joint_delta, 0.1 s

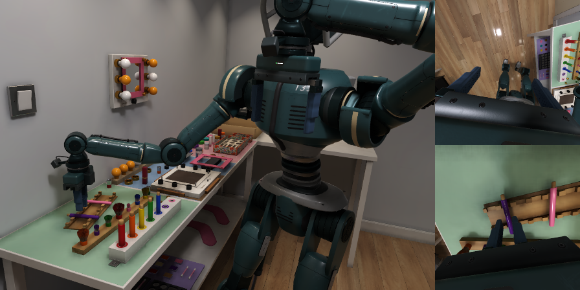R joints 42 17 21 57 -1 -103 22, 526 -454 59, -1 3 -100, -75 -66 -1, 20. L joints 133 43 -102 107 -55 98 -117, 379 173 438, 0 0 -100, 0 -100 0, 110. Torso joints 457. Base. Camera 894 518 556, -68 -68 -27, -71 70 5

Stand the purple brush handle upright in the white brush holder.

R498501500492502510495500 B500500500
